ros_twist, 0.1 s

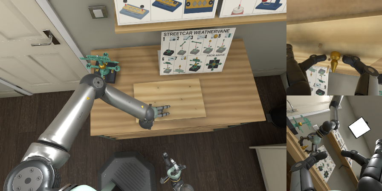R 388 -58 949, 36 69 62, -7 -65 76, 32, tips 0 -26 129, 23 102 129, 0 24 131, -23 103 129. L 553 196 879, 49 20 -85, -54 84 -11, 37, tips 0 29 129, 23 -102 129, 0 -26 131, -23 -102 129. Base. Camera 335 71 1960, 21 19 -96, 66 -75 -1

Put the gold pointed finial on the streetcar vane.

right_twist: {linear: {x: 0.000, y: 0.000, z: 0.000}, angular: {x: 0.00, y: 0.00, z: 0.00}}
right_gripper: {position: 0.032}
right_thumb: {thumb_x: 0.000, thumb_y: 0.000, thumb_z: 0.000}
right_index: {index_x: 0.000, index_y: 0.000, index_z: 0.000}
right_middle: {middle_x: 0.000, middle_y: 0.000, middle_z: 0.000}
right_ring: {ring_x: 0.000, ring_y: 0.000, ring_z: 0.000}
left_twist: {linear: {x: -0.001, y: 0.001, z: -0.004}, angular: {x: 0.00, y: 0.00, z: 0.00}}
left_gripper: {position: 0.034}
left_thumb: {thumb_x: 0.000, thumb_y: -0.026, thumb_z: 0.007}
left_index: {index_x: 0.000, index_y: 0.000, index_z: 0.000}
left_middle: {middle_x: 0.000, middle_y: 0.032, middle_z: -0.001}
left_ring: {ring_x: 0.000, ring_y: 0.000, ring_z: 0.000}
cmd_vel: {linear: {x: 0.000, y: 0.000}, angular: {z: 0.00}}
